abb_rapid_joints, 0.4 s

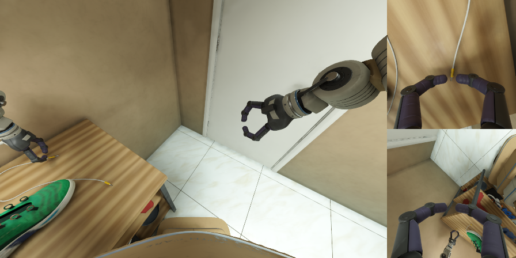R joints 135 46 -122 131 -43 1 -9, 401 -163 210, 39 42 -82, -90 0 -43, 14, tips 0 -16 130, 0 15 131. L joints 95 48 -135 26 -69 39 -72, 393 638 27, 0 0 -100, 84 55 0, 15, tips 0 16 129, 0 -15 130. Torso joints 454. Base. Head 0 48. Camera 104 1 521, 67 0 -75, 0 -100 0
T_ROB_R: MoveAbsJ [135.1,45.7,-121.5,131.2,-43.1,1.1,-8.6], vmax, fine, tool0;
T_ROB_R: g_MoveTo 13.8;
T_ROB_R: Set_thumb [0.0,-15.9,130.0];
T_ROB_R: Set_index [0.0,14.5,130.8];
T_ROB_L: MoveAbsJ [94.6,47.7,-135.1,26.3,-69.1,38.6,-71.6], vmax, fine, tool0;
T_ROB_L: g_MoveTo 14.5;
T_ROB_L: Set_thumb [0.0,16.0,129.5];
T_ROB_L: Set_index [0.0,-15.2,130.3];
Set_torso [453.6];
Set_base [0.0,0.0,0.0];
Set_head [-0.1,48.0];

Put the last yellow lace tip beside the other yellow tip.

T_ROB_R: g_MoveTo 14.3;
T_ROB_R: Set_thumb [0.0,-15.9,130.1];
T_ROB_R: Set_index [0.0,14.8,130.9];
T_ROB_L: MoveAbsJ [94.4,48.3,-134.4,27.2,-68.3,37.9,-73.1], vmax, fine, tool0;
T_ROB_L: g_MoveTo 14.6;
T_ROB_L: Set_index [0.0,-14.7,130.2];
Set_base [0.2,-0.1,0.0];
Set_head [-0.1,47.8];
